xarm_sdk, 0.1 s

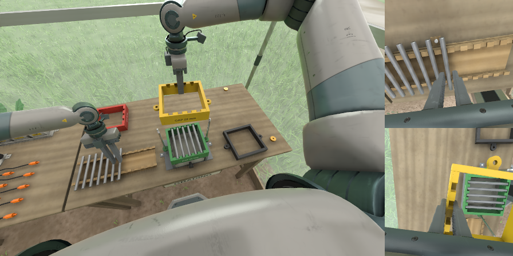R 589 -82 284, 2 0 -100, -100 9 -2, 14. L 432 280 60, -34 -1 -94, 1 -100 1, 19. Base. Camera 126 -16 657, 55 -14 -82, -25 -97 0
right.set_servo_cartesian([589.4, -82.0, 283.8, -178.8, 0.0, -95.3])
right.set_gripper_position(92)
left.set_servo_cartesian([432.2, 279.5, 60.3, 179.4, 20.1, 0.2])
left.set_gripper_position(124)
base.move(0.0, 0.0, 0.0)

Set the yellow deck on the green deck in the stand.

right.set_servo_cartesian([527.9, -63.8, 282.1, -179.8, 0.2, -90.8])
right.set_gripper_position(1)
left.set_servo_cartesian([431.5, 282.8, 34.3, 179.8, 20.0, 0.2])
base.move(0.0, -0.1, 0.0)
